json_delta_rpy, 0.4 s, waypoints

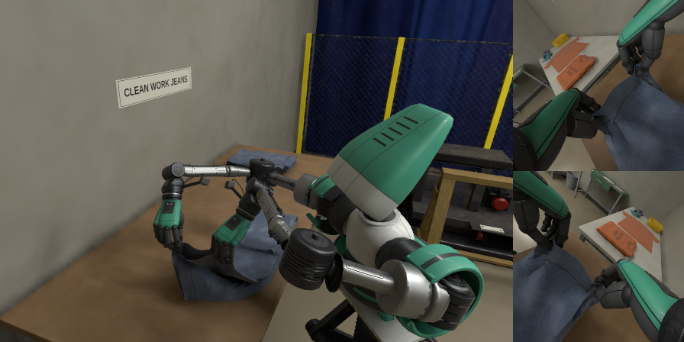R 542 -279 998, -12 5 -99, 41 91 0, 0, tips 20 49 121, 23 60 127, 4 54 124, -12 51 122, -28 52 109. L 426 -188 999, 7 -10 -99, -87 -49 -1, 0, tips 19 -51 120, 22 -63 127, 4 -53 124, -12 -52 122, -27 -53 109. Base. Camera 614 627 1620, -30 -87 -39, -95 31 4

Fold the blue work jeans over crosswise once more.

{"right": {"position": {"x": -0.7, "y": -0.7, "z": 0.6}, "rotation": {"roll": 0.0, "pitch": -0.1, "yaw": 0.0}, "thumb": {"thumb_x": -1.9, "thumb_y": 10.0, "thumb_z": -4.4}, "index": {"index_x": -2.1, "index_y": -17.1, "index_z": -6.3}, "middle": {"middle_x": 0.3, "middle_y": -0.6, "middle_z": -1.2}, "ring": {"ring_x": 0.1, "ring_y": -0.5, "ring_z": -0.2}, "little": {"little_x": 0.1, "little_y": 0.0, "little_z": 0.0}}, "left": {"position": {"x": -0.8, "y": -0.6, "z": 0.5}, "rotation": {"roll": 0.0, "pitch": -0.1, "yaw": 0.0}, "thumb": {"thumb_x": -1.7, "thumb_y": -6.5, "thumb_z": -2.8}, "index": {"index_x": -1.6, "index_y": 16.7, "index_z": -5.5}, "middle": {"middle_x": 1.1, "middle_y": 1.4, "middle_z": -1.3}, "ring": {"ring_x": 0.0, "ring_y": -0.8, "ring_z": 0.0}, "little": {"little_x": 0.1, "little_y": 0.0, "little_z": 0.0}}, "base": {"forward": -15.9, "left": -19.3, "turn_left": 0.0}}
